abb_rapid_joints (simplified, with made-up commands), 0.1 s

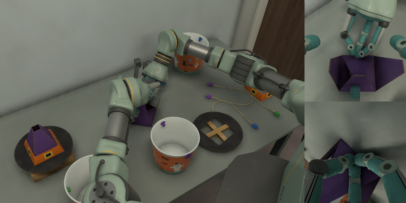R joints 54 46 -41 59 -114 105 -53, 578 -332 820, 10 66 -75, -91 -24 -33, 0, tips 0 -9 146, 7 2 147, -6 3 146. L joints 76 -8 -77 64 -121 57 -80, 567 -284 911, 22 -71 -67, -73 -57 37, 111, tips 0 63 147, 55 -32 146, -56 -32 146. Torso joints 307. Base. Camera 218 332 1594, 31 -63 -72, -89 -46 2
T_ROB_R: MoveAbsJ [54.3,45.9,-40.9,58.9,-113.8,105.2,-53.2], v10, fine, tool0;
T_ROB_R: g_MoveTo 0.0;
T_ROB_R: Set_thumb [0.0,-8.9,146.3];
T_ROB_R: Set_index [6.7,2.4,146.7];
T_ROB_R: Set_middle [-6.3,2.6,146.5];
T_ROB_L: MoveAbsJ [75.9,-8.1,-77.4,64.2,-121.1,57.0,-79.9], v10, fine, tool0;
T_ROB_L: g_MoveTo 110.9;
T_ROB_L: Set_thumb [0.0,62.8,147.1];
T_ROB_L: Set_index [54.8,-31.9,146.5];
T_ROB_L: Set_middle [-55.5,-32.2,146.3];
Set_torso [307.2];
Set_base [0.0,0.0,0.0];

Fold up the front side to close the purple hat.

T_ROB_R: MoveAbsJ [54.4,45.8,-41.0,58.7,-113.8,105.3,-53.3], v10, fine, tool0;
T_ROB_R: Set_thumb [0.0,-5.0,144.7];
T_ROB_R: Set_index [1.9,-0.5,144.2];
T_ROB_R: Set_middle [-2.1,-0.2,144.0];
T_ROB_L: MoveAbsJ [75.1,-11.4,-77.2,58.1,-119.1,55.7,-84.0], v300, fine, tool0;
T_ROB_L: g_MoveTo 110.8;
T_ROB_L: Set_thumb [0.0,63.0,147.0];
T_ROB_L: Set_index [55.4,-32.1,147.1];
T_ROB_L: Set_middle [-55.4,-32.3,146.4];
Set_base [0.1,0.2,0.0];
